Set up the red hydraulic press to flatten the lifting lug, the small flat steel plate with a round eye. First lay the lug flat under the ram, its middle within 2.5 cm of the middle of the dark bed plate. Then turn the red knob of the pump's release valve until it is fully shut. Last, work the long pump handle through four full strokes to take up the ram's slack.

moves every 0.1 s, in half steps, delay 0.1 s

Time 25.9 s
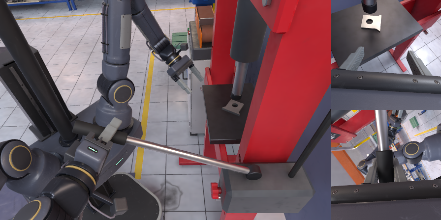C544 R464592336528514595455589500027e372603254 L522649436561564453439500420090e458544432

hold
R493516492501502496500
R485536493500502490500e512534492
R472570493499500479500
R464596494498500470500
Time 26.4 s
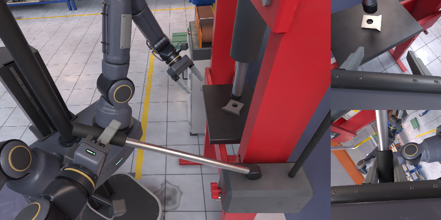C544 R462595336529512595459591501027e371605254 L522649437561564453439500420090e458544432

R465612493499500466500
R468624492499500463500
R476628491499500463500e495628506
R483630492499500463500e499632514
R493630492499500463500e507624523
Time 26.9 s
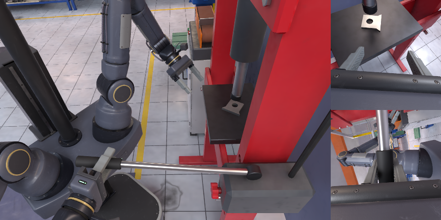C544 R455622336532503595490599500028e361632253 L522649437561564453439500420090e459544432

R501632493499500463500e511620532
R509628492497500465500e519614538
R515618491498500468500
R516598492497500475500
R515570491497500485500
